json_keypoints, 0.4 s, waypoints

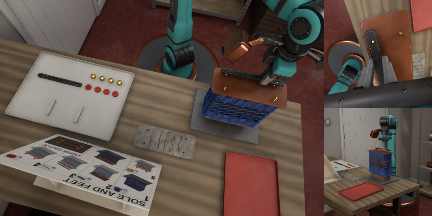R 448 226 272, 0 0 -100, 99 -17 0, 19. Base. Camera 823 -96 826, -41 2 -91, -6 100 5
{"arm": {"points": [447.8, 226.7, 391.8, 428.4, 229.7, 271.9, 466.7, 223.2, 271.8]}, "base": [0.0, 0.0, 0.000]}

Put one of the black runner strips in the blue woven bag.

{"arm": {"points": [447.9, 226.8, 380.0, 437.6, 228.4, 260.0, 457.8, 225.0, 260.0]}, "base": [0.1, 0.3, 0.000]}
